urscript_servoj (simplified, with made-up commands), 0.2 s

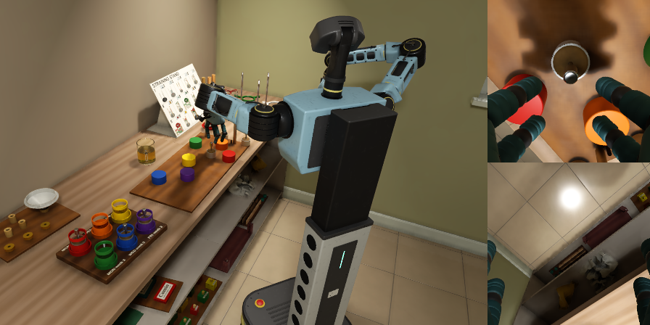R joints -22 126 28 122 119 -74 -47, 394 -265 284, 0 0 -100, 0 100 0, 112, tips 19 -66 131, 19 66 131, -19 66 131, -19 -66 131. L joints 91 21 -113 56 -77 73 43, 595 178 109, -1 1 -100, 98 17 -1, 42, tips 19 29 131, 19 -29 131, -19 -28 131, -19 29 131. Torso joints 738. Base. Camera -860 782 927, 76 -40 -51, -43 -90 6
right: servoj([-0.3883, 2.2018, 0.4864, 2.1269, 2.0821, -1.2902, -0.8122])
right: rq_move(0)
right: set_thumb([0.019, -0.066, 0.131])
right: set_index([0.019, 0.066, 0.131])
right: set_middle([-0.019, 0.066, 0.131])
right: set_ring([-0.019, -0.066, 0.131])
left: servoj([1.5839, 0.3718, -1.9643, 0.9818, -1.3371, 1.2674, 0.7445])
left: rq_move(160)
left: set_thumb([0.019, 0.029, 0.131])
left: set_index([0.019, -0.029, 0.131])
left: set_middle([-0.019, -0.028, 0.131])
left: set_ring([-0.019, 0.029, 0.131])
set_torso([0.738])
set_base([0.000, 0.000, 0.0000])

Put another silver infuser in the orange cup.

right: servoj([-0.3897, 2.2021, 0.4868, 2.1254, 2.0828, -1.2899, -0.8133])
left: servoj([1.5818, 0.3717, -1.9648, 0.9829, -1.3409, 1.2587, 0.7467])
set_base([0.000, 0.000, -0.0003])
